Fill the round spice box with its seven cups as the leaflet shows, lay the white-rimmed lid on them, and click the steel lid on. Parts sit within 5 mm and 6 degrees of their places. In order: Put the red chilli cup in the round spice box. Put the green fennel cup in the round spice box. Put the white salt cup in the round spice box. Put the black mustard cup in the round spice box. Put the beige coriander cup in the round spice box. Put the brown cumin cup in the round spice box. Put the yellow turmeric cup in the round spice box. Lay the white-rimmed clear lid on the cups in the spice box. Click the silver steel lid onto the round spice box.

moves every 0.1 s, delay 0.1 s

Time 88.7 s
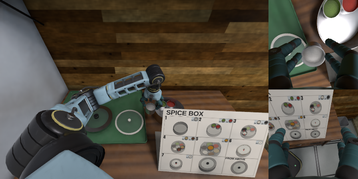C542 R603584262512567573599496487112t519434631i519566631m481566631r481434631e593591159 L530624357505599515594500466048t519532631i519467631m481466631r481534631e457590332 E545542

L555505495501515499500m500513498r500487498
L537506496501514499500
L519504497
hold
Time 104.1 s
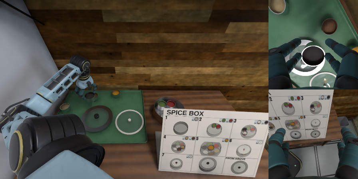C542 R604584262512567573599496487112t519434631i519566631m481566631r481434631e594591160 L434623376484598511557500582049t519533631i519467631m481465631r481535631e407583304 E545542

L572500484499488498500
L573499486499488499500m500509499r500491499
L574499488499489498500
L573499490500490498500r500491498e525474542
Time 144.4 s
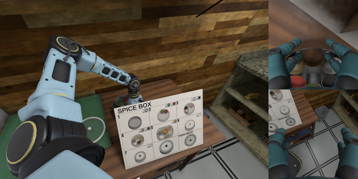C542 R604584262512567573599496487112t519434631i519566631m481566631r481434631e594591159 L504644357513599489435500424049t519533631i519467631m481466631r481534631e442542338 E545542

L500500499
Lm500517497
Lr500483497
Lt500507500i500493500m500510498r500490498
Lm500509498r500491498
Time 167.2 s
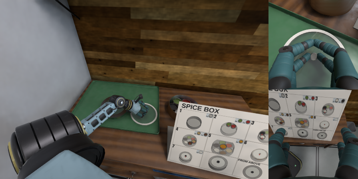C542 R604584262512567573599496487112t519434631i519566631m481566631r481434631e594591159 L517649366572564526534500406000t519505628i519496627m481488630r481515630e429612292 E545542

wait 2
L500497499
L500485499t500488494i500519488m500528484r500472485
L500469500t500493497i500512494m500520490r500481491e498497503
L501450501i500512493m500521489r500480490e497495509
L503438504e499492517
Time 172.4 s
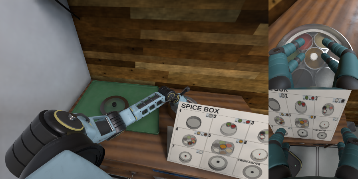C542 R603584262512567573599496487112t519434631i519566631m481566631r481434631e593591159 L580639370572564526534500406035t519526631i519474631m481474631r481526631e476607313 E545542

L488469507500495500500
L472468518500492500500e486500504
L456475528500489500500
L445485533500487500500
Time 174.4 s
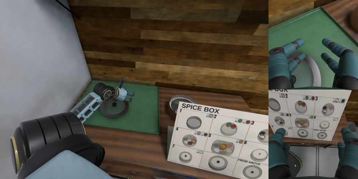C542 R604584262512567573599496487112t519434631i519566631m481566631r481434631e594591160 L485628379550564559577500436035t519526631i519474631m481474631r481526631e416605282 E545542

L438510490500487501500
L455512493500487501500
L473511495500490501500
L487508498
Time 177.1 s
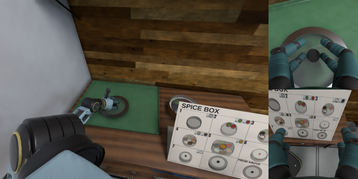C542 R604584262512567573599496487112t519434631i519566631m481566631r481434631e594591160 L467645380538564566587500450025t519521631i519480631m481479631r481522631e418608272 E545542

Lt500496499i500504499m500506498r500494498
Lt500491496i500515494m500518493r500481493
Lt500484492i500525487m500529486r500470487
Lt500485492i500524487m500530485r500469485
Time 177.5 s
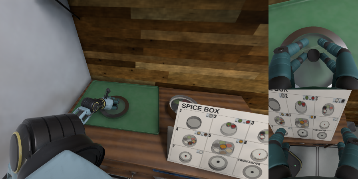C542 R604584262512567573599496487112t519434631i519566631m481566631r481434631e594591160 L467646380538564566587500450007t519513629i519489629m481480631r481521631e418607272 E545542

Lt500491496i500514492m500529486r500470486
Lt500495498i500508496m500526488r500473488
Lt500496499i500507497r500474489
Lt500497498i500506497m500524489r500475489
Lt500497499i500505498m500523490r500476490
Lt500498499i500504498m500522491r500477491
hold
Lr500478491
L500491499t500498499m500521491
L500477499500501500500
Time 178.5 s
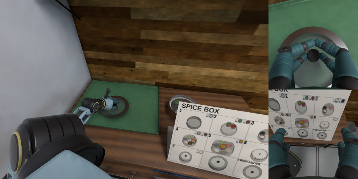C542 R604584262512567573599496487112t519434631i519566631m481566631r481434631e594591160 L467646380538564566587500450000t519509627i519496625m481481631r481521631e418607272 E545542

L505460499501505500500e491492507
L512446498501510500500t500497499m500522491e487488515
L526442497500513500500i500505498r500477491
L540445496500515500500
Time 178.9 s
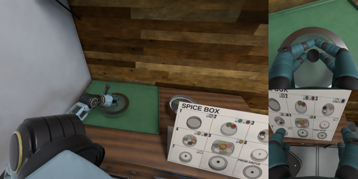C542 R604584262512567573599496487112t519434631i519566631m481566631r481434631e594591160 L469633379542564564583500445000t519509627i519496625m481481631r481521631e415604276 E545542

L553454496500515500500
L562464495500514499500i500504498r500478491
L567474494500513499500t500498499i500503499m500521492r500479492
L569481493500512499500i500502499m500520492
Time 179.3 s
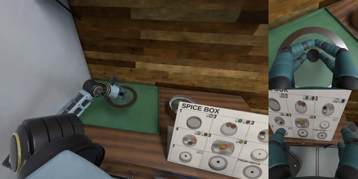C542 R604584262512567573599496487112t519434631i519566631m481566631r481434631e594591159 L487619378552565556574500432000t519509627i519496625m481481631r481521631e415603289 E545542

L570486493500511500500t500499499r500480492
L571490493500510500500m500519492e527500545
L572493493500510500500e534502542
L572496493501510499500t500496499i500505498m500522491r500477491
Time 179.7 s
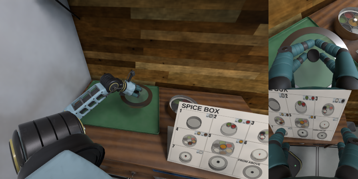C542 R604584262512567573599496487112t519434631i519566631m481566631r481434631e594591159 L510615376558565550565500424000t519509627i519496626m481480631r481521631e423602304 E545542

L572497493501510499500t500495498i500507496m500525489r500474489
L572498492500509499500t500494497i500508495m500526488
L573499492500508499500t500495498i500506496m500525489r500475489e557508525
L573499492500507499500t500497498i500505497m500523490r500476490e561508519
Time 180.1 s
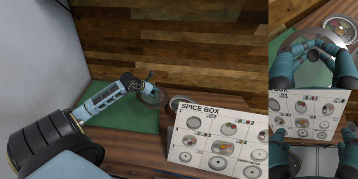C542 R604584262512567573599496487112t519434631i519566631m481566631r481434631e594591159 L533615374562565544557500418000t519508627i519497625m481481631r481520631e439604315 E545542

L574499492501507499500t500497499i500504498r500477490e563506515
L574499492501508499500r500477491e563501512
L573500492500510499500t500496498i500506497m500524489r500476489e563496510
L572502492500512499500r500475489e561492507
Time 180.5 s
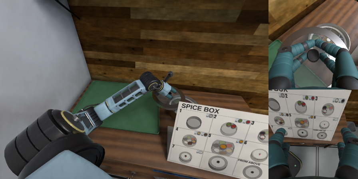C542 R603584262512567573599496487112t519434631i519566631m481566631r481434631e594591159 L557615372566565539551500414000t519509627i519496625m481480631r481521631e459605319 E545542

L563504493500513499500r500476490
L547506494501513499500
L529506496501510499500m500525489r500475489
Lt500495498i500507496r500474489
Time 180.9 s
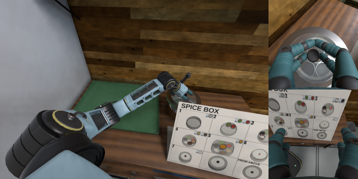C542 R603584262512567573599496487112t519434631i519566631m481566631r481434631e593591159 L577617371571565529538500408000t519508627i519497625m481481631r481520631e472602321 E545542

L505501498500503499500
hold
hold
Lt500496498r500475489
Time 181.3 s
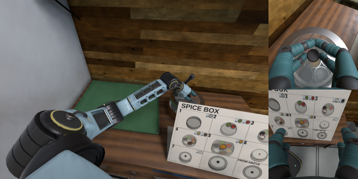C542 R603584262512567573599496487112t519434631i519566631m481566631r481434631e593591159 L579618370572564526535500406000t519508627i519497625m481481631r481520631e474601321 E545542

Li500506497
L499503500
L499513499
L499523499
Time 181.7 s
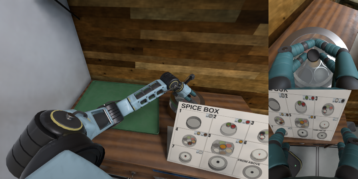C542 R603584262512567573599496487112t519434631i519566631m481566631r481434631e593591159 L579619370572564526534500406000t519508627i519497625m481481631r481520631e473602321 E545542

L500527499i500507497
L499526499
L499522499
L498519499
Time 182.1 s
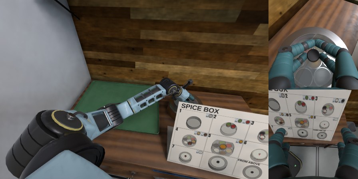C542 R603584262512567573599496487112t519434631i519566631m481566631r481434631e593591159 L580628370572564526534500406000t519509627i519497625m481481631r481520631e473603319 E545542

L499515499i500506497
L499511500
L499506500
hold
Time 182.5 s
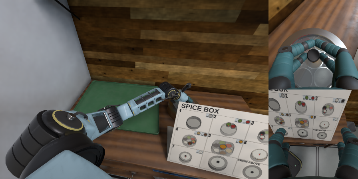C542 R603584262512567573599496487112t519434631i519566631m481566631r481434631e593591159 L580632370572564526534500406000t519509627i519497625m481481631r481520631e473604318 E545542

hold
L500500500
hold
L500500500
L500502500
L500505500
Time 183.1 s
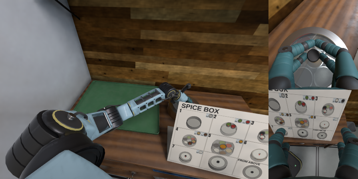C542 R604584262512567573599496487112t519434631i519566631m481566631r481434631e594591159 L580633370572564526534500406000t519509627i519497625m481481631r481520631e473604318 E545542

L500508500
L500511500
L500514500
L500517500500500501500
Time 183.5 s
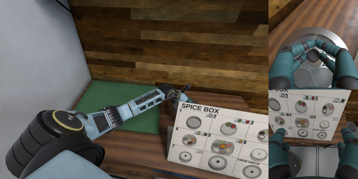C542 R604584262512567573599496487112t519434631i519566631m481566631r481434631e594591160 L580634371573563527535500406000t519509627i519497625m481480631r481520631e474604319 E545542

Lt500495498i500507496r500475489
Lt500494498i500508496m500527488r500474489
Lt500494497i500509495m500528487r500473488
hold
Li500508496m500527488r500474489
Lt500495498
L501512501t500494497i500508495r500473488e503503496
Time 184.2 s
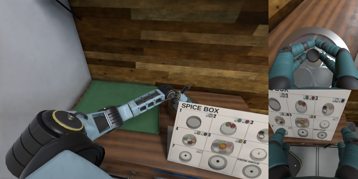C542 R604584263512567573599496487112t519434631i519566631m481566631r481434631e594591161 L580634371573563527535500406000t519508627i519497625m481480631r481520630e474604319 E545542

L500507501i500509495m500528487e503503497
L500502501
L500497501
L500495500
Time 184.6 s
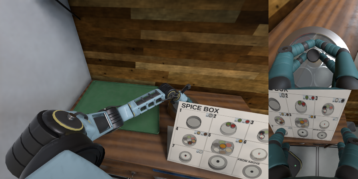C542 R604584262512567573599496487112t519434631i519566631m481566631r481434631e594591160 L580633370572564527535500406000t519508627i519497625m481480630r481520630e474605318 E545542

L500495500
L500495500
hold
Lm500527488
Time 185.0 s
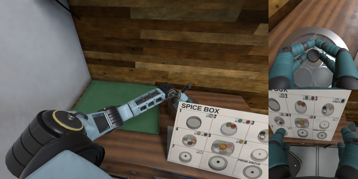C542 R603584262512567573599496487112t519434631i519566631m481566631r481434631e593591159 L579633370572565526535500406000t519508627i519497625m481481630r481520630e473604318 E545542

hold
Li500508496
Lr500473488
Lt500495498m500527488
Lt500502500i500499500m500518493r500482493
L499497498t500516504i500482505m500499499r500500499
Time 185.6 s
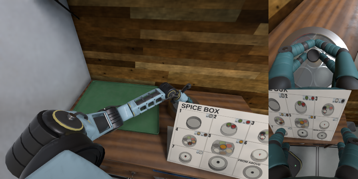C542 R603584262512567573599496487112t519434631i519566631m481566631r481434631e593591159 L579633370572564527535500406000t519509627i519497625m481480631r481520631e473604317 E545542

Lt500525504i500470506m500486500r500513500
Lt500523503i500471505m500484500r500515500
L498501499m500485500r500515501
Lm500493500r500507500
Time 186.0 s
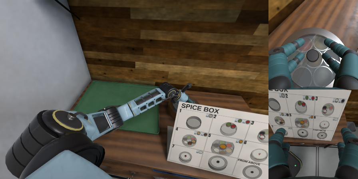C542 R603584262512567573599496487112t519434631i519566631m481566631r481434631e593591159 L580632370572564527535500406048t519534631i519469631m481467631r481533631e473604318 E545542

Lm500498500
hold
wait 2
L498500500
hold
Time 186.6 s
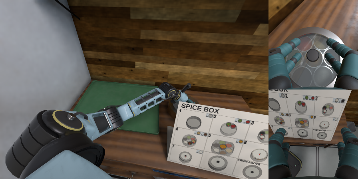C542 R603584262512567573599496487112t519434631i519566631m481566631r481434631e593591159 L579633370572564527535500406053t519535631i519466631m481464631r481535631e473604318 E545542

hold
L498485499
L497470498
L490453496
L481444493e487493510
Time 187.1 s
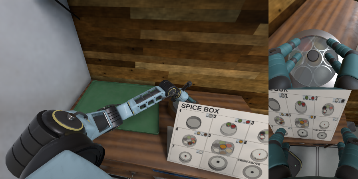C542 R603584262512567573599496487112t519434631i519566631m481566631r481434631e593591159 L578625370572564527535500406053t519535631i519466631m481464631r481535631e472603319 E545542

L468444488e477495509
L460450485e470497507
L461462486e470498505
L468473488e476498503
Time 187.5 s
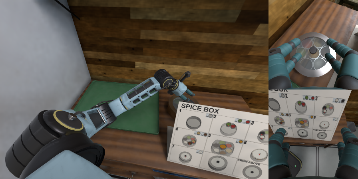C542 R603584262512567573599496487112t519434631i519566631m481566631r481434631e593591159 L568609366572564527535500406053t519535631i519465631m481464631r481535631e463602322 E545542

L480484493
hold
hold
hold
